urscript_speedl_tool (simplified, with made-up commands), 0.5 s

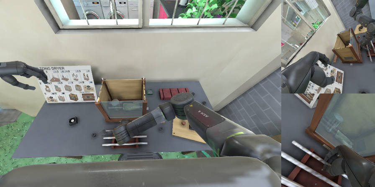R -99 684 195, 0 99 -14, -4 14 99, 7, tips 15 36 124, 24 59 125, 7 59 125, -10 42 58, -22 41 53. L -458 340 298, 16 98 12, -78 20 -59, 40, tips 15 -19 124, 24 -74 126, 6 -74 125, -10 -40 66, -22 -39 60. Base. Head -2 54. Camera 713, 0 81 59, 100 0 0

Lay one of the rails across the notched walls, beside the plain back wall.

right: speedl(in_tool([0.000, -0.013, -0.095, -0.02, 0.00, 0.00]), a=5)
right: rq_move(255)
right: set_thumb([0.000, 0.000, 0.000])
right: set_index([0.000, 0.000, 0.000])
right: set_middle([0.000, 0.000, 0.000])
right: set_ring([0.000, 0.000, 0.000])
right: set_little([0.000, 0.000, 0.000])
left: speedl(in_tool([0.000, 0.000, 0.000, 0.00, 0.00, 0.00]), a=5)
left: rq_move(150)
left: set_thumb([0.000, 0.000, 0.000])
left: set_index([0.000, 0.000, 0.000])
left: set_middle([0.000, 0.000, 0.000])
left: set_ring([0.000, 0.000, 0.000])
left: set_little([0.000, 0.000, 0.000])
set_base([0.000, 0.000, 0.000])
set_head([0.00, 0.00])
